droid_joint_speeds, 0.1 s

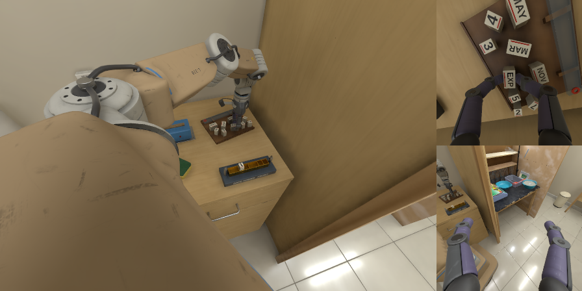R joints 104 136 -45 142 -51 50 -160, 221 -380 445, 76 48 -44, 53 -85 0, 126, tips 0 -74 146, 0 74 147. L joints 87 35 -132 35 -63 32 -17, 436 523 35, -8 3 -100, 43 90 -1, 14, tips 0 16 145, 0 -15 146. Torso joints 525. Base. Head 58 50. Camera 59 65 590, 34 55 -76, 85 -53 0

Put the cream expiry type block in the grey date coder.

[0.00, 0.00, 0.00, 0.00, 0.00, 0.00, 0.00, 0.00, 0.000, 0.000, 0.000, 0.000, 0.000, 0.000, 0.27, 0.14, 0.09, 0.27, -0.24, -0.15, -0.06, 1.00, 0.000, 0.000, 0.000, 0.000, 0.000, 0.000, 0.000, 0.000, 0.000, 0.00, 0.00, 0.00]
